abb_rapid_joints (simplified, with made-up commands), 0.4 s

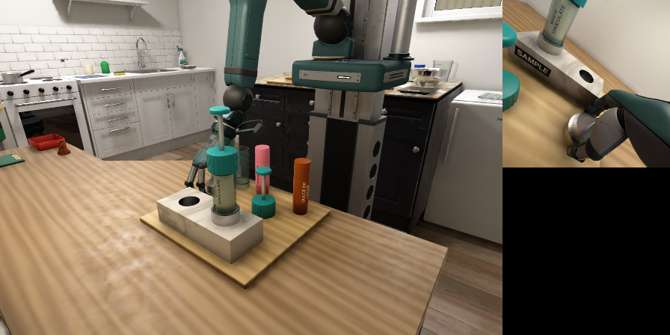R joints 2 55 114 -24 4, 570 -3 31, -3 5 -100, 99 -10 -4, 53, tips 16 12 125, 23 76 127, 4 86 125. Torso joints 739. Base. Camera 976 530 365, -66 -65 -38, -70 72 -2
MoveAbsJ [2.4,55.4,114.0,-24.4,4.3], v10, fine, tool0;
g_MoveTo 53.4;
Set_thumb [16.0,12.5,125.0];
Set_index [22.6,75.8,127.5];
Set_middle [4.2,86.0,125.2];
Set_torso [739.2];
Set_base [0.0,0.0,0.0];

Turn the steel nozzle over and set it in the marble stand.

MoveAbsJ [2.5,51.2,115.8,-21.9,4.1], v80, fine, tool0;
g_MoveTo 38.7;
Set_thumb [17.7,26.2,123.9];
Set_index [21.4,61.4,125.3];
Set_middle [4.1,85.7,125.5];
Set_base [-0.2,0.0,0.0];
